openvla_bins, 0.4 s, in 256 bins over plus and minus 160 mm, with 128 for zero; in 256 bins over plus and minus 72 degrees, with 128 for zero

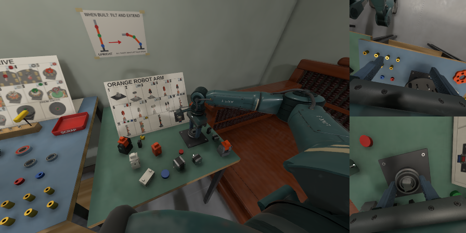R 102 77 614, 0 78 62, -37 -58 73, 54. L -456 194 145, 0 79 62, -93 23 -29, 110. Base. Head -22 38. Camera 484, 0 -79 -62

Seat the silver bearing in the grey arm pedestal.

128 128 128 128 128 128 153 128 128 128 128 128 128 255 128 128 128 128 128
